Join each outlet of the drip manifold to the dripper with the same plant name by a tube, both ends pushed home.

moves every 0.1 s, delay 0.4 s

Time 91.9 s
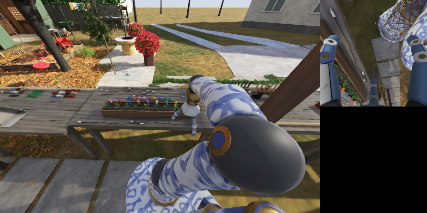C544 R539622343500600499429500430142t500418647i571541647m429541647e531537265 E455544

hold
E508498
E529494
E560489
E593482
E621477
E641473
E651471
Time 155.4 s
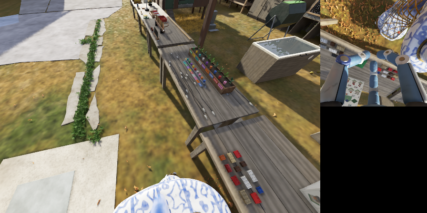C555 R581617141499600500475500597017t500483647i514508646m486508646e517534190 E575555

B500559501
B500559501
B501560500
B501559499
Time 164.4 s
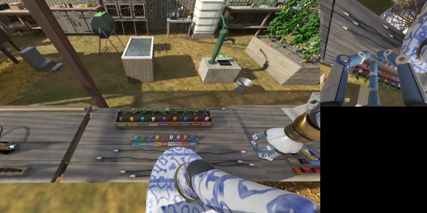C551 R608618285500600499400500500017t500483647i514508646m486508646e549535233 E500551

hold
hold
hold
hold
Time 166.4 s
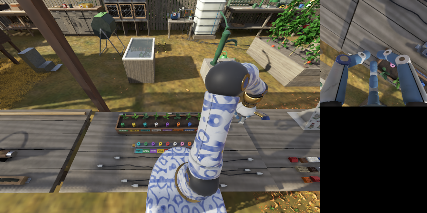C551 R626642340529596497404529499017t500483647i514508646m486508646e543544306 E500551

R514534551503497485500
R514537550503496485500e492555534
R514538549503496485500e493561531
R514542545502496486500e499565527
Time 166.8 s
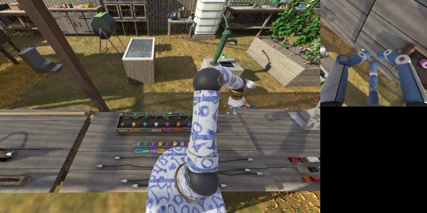C551 R634652364547588499412547496017t500483647i514508646m486508646e542559324 E500551

R515543539502497489500e504565520
R513538524502498493500
R510529509
R505516501
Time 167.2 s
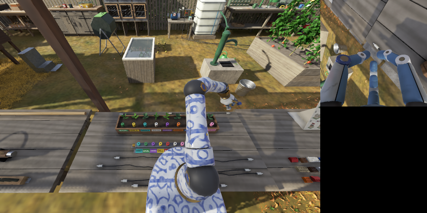C551 R641667385564577504424564494017t500483647i514508646m486508646e540582338 E500551

hold
hold
hold
R501500500
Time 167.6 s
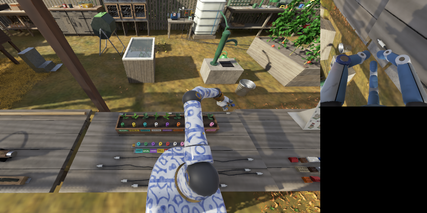C551 R646682393570571506429571493017t500483647i514508646m486508646e543603344 E500551

R502501500
R506508500500501500500
R512516499500503500500
R519523499500504500500
R523528499500505500500
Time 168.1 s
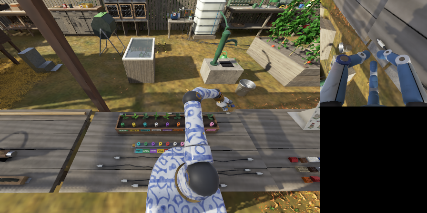C551 R646682393570571506430571493017t500483647i514508646m486508646e543604344 E500551

R521529499500504500500
R517527499500503500500
R510521499
R505517499
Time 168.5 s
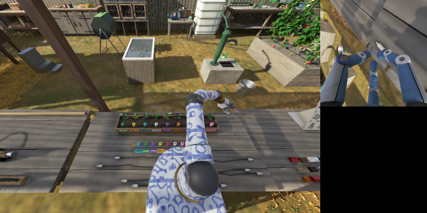C551 R651688393571571503429571496017t500483647i514508646m486508646e549611344 E500551

R501511500
R500507501
R500503501
hold
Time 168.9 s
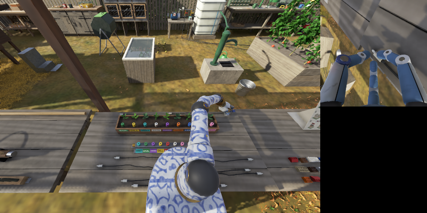C551 R658700392571571499429571499017t500483647i514508646m486508646e559623342 E500551

hold
R500503500
R500504500
Ri499502501
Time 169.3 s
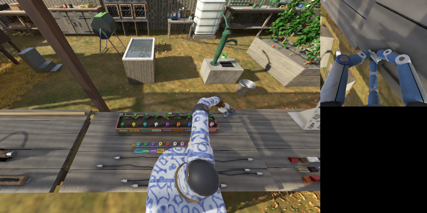C551 R659703392571571500429571499017t500483647i515507646m486507646e560626341 E500551

Ri499504502m499503502
Rm499504502
hold
Rt500490500i490497498m510496498
Rt500472500i478490484m523489484
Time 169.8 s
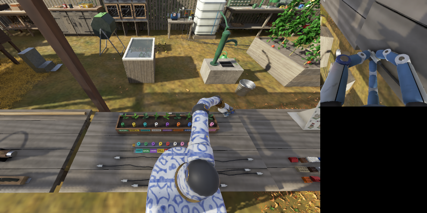C551 R659704393571571500429571499016t500483647i515506646m486506646e560626342 E500551

Rt500471500i478490485m522489484
Rt500474499i480494486m520493485
Ri481500490m519499489
hold
Ri481500490
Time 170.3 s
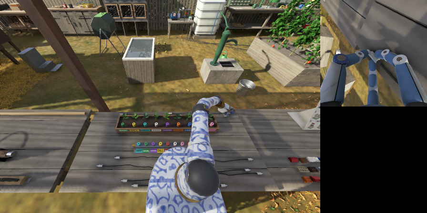C551 R659704393571571500429571499019t500473647i512503646m488503646e560627341 E500551

hold
hold
hold
R500484499
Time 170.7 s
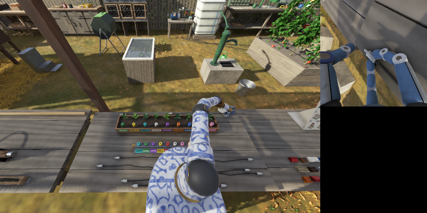C551 R659704392571571500429571499035t500448647i512499644m489499643e560627341 E500551

R500467499501501500500
R499454500504505502500e491465503
R498448500508509504500e494461502
R498449499513514507500e499460499
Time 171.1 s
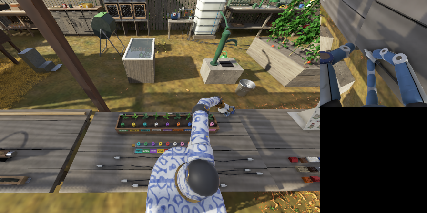C551 R659704392571571500429571499035t500448646i512499644m489499643e560627341 E500551

R497453498516518509500e503465497
R497457499517521510500
R497460499518521510500
R497462499518521509500
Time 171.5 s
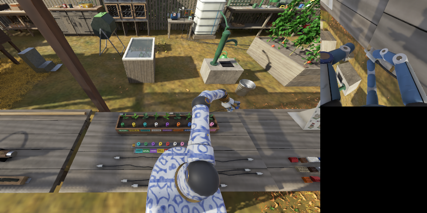C551 R658687392569573500428568509035t500448646i512499644m489499643e557613343 E500551

R496462498518521509500
R495461499518520510500
R494459498518520510500
R494458498518520510500
